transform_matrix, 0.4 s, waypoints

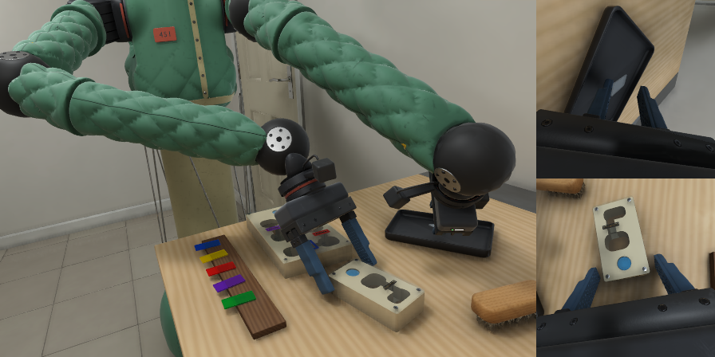R 977 137 24, 57 23 -79, 37 -93 0, 80. L 911 342 36, -63 33 -71, -62 34 71, 37. Camera 1385 -62 328, -92 22 -33, 26 96 -10
right matrix: 0.734 0.368 0.571 0.977 0.290 -0.930 0.226 0.137 0.614 0.000 -0.789 0.024; gripper: 0.080
left matrix: -0.471 -0.622 -0.625 0.911 -0.882 0.335 0.332 0.342 0.003 0.708 -0.707 0.036; gripper: 0.037

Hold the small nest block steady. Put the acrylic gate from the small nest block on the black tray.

right matrix: 0.734 0.368 0.571 0.967 0.290 -0.930 0.226 0.132 0.614 0.000 -0.789 0.053; gripper: 0.083
left matrix: -0.472 -0.623 -0.624 0.927 -0.882 0.336 0.331 0.334 0.004 0.706 -0.708 0.040
